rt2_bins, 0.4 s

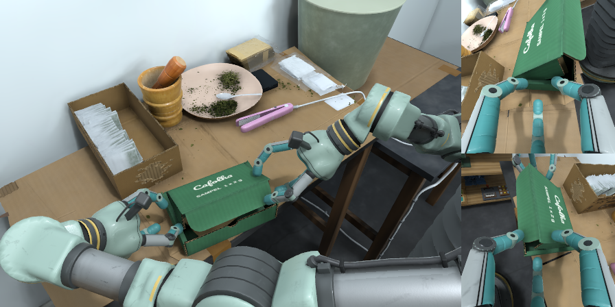R 457 221 91, 40 63 -67, 73 -66 -19, 56, tips 0 -35 147, 29 17 146, -35 19 148. L 545 413 60, 12 -78 -62, -97 -22 9, 44, tips 0 34 148, 24 -14 146, -24 -14 146. Base. Camera 179 539 619, 54 -43 -72, -64 -77 -2

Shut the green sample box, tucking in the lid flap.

0 130 127 122 118 124 130 167 128 129 128 128 128 128 133 127 127 128 128 128 128 128 128 205 128 126 127 128 128 128 128 128 128 128 128 128
